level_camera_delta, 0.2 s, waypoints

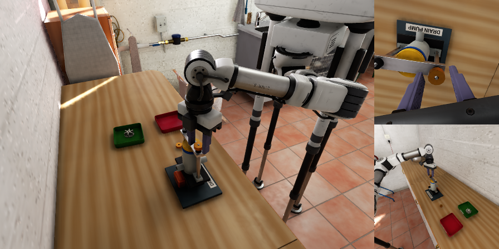R 22 424 476, 0 100 0, 71 0 -71, 42. Base. Camera 1561, -1 60 80, 100 2 0

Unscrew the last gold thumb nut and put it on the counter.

R500500500500500500460 B500500500
